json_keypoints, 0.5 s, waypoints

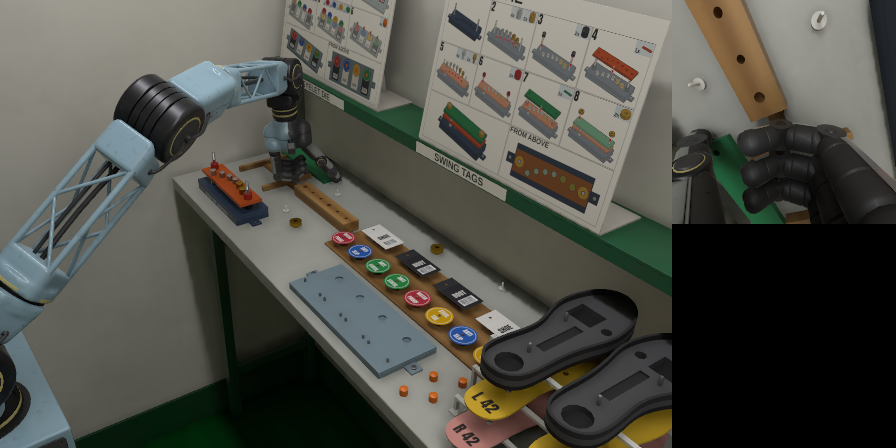R 862 288 8, 8 -1 -100, -87 49 -7, 57, tips 0 -106 169, 30 -25 119, 0 -25 119, -30 -25 119. Base. Camera 68 -1015 783, 50 70 -51, 81 -58 -1
{"arm": {"points": [853.3, 289.6, 127.5, 895.9, 269.7, 10.6, 828.9, 307.3, 5.2], "thumb": [0.0, -105.7, 168.6], "index": [30.3, -25.5, 119.1], "middle": [0.0, -25.3, 119.4], "ring": [-30.3, -25.1, 119.1]}, "base": [0.0, 0.0, 0.000]}

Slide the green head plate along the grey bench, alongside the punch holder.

{"arm": {"points": [852.4, 298.2, 127.5, 896.0, 278.2, 10.5, 826.7, 316.9, 5.1], "thumb": [0.0, -108.1, 166.4], "index": [30.3, -25.0, 119.5], "middle": [0.0, -25.2, 119.3], "ring": [-30.3, -25.0, 119.0]}}
